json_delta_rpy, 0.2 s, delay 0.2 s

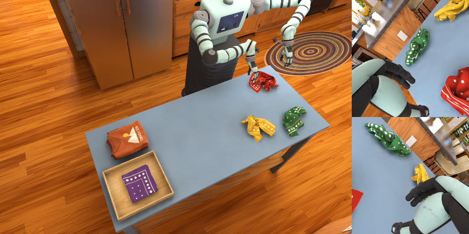R 454 -27 983, 0 0 -100, 100 -10 0, 42, tips 13 12 104, 18 67 105, 3 66 106. L 467 219 1024, -1 0 -100, -99 13 1, 42, tips 12 -12 105, 18 -67 105, 3 -67 105. Base. Camera 1203 -996 2098, -50 27 -82, 45 89 3

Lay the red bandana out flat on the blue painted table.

{"right": {"position": {"x": 2.9, "y": 15.3, "z": -15.2}, "rotation": {"roll": -0.2, "pitch": 0.1, "yaw": -0.6}}, "left": {"position": {"x": 7.9, "y": 3.2, "z": -9.2}, "rotation": {"roll": 0.3, "pitch": -0.1, "yaw": 0.5}}}
